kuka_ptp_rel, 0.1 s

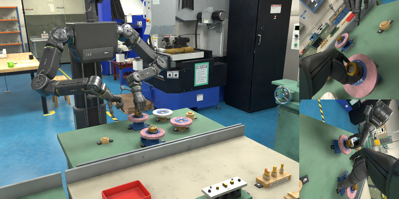R joints 28 33 -46 102 70 -64 -78, 452 -51 996, 37 15 -92, -37 93 0, 50, tips 12 -4 104, 13 82 105, 5 36 62, -9 34 55, -18 33 50. L joints 20 44 -65 122 3 -68 62, 384 109 945, 0 0 -100, -98 22 0, 27, tips 13 -11 105, 13 -65 105, 6 -37 62, -8 -33 56, -18 -32 49. Torso joints 914. Base. Camera 1716 -663 1498, -80 52 -30, 55 84 -2

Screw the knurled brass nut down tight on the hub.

R: GRIP(50.7)
L: PTP_REL {A1 -0.07, A2 -0.13, A3 -0.05, A4 -0.08, A5 -0.15, A6 -0.01, A7 0.03}
L: GRIP(21.1)
L: SET_thumb({thumb_x 0.0, thumb_y -1.4, thumb_z 0.0})
L: SET_index({index_x 0.0, index_y 1.6, index_z 0.0})
